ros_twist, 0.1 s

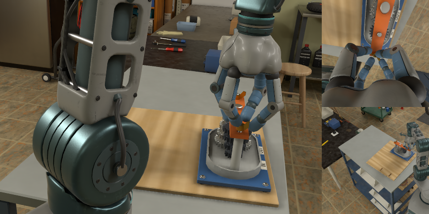R 447 -299 146, 0 0 -100, -60 -80 0, 34, tips 0 -25 157, 14 0 152, 0 28 157, -15 0 153. Base. Camera -221 -210 436, 92 8 -39, 11 -99 5

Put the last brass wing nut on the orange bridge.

twist: {linear: {x: -0.002, y: -0.003, z: 0.003}, angular: {x: 0.00, y: 0.00, z: 0.00}}
gripper: {position: 0.038}
thumb: {thumb_x: 0.000, thumb_y: -0.018, thumb_z: 0.001}
index: {index_x: 0.032, index_y: 0.000, index_z: 0.005}
middle: {middle_x: 0.000, middle_y: 0.029, middle_z: 0.003}
ring: {ring_x: -0.025, ring_y: 0.000, ring_z: 0.005}
cmd_vel: {linear: {x: 0.000, y: 0.000}, angular: {z: 0.00}}
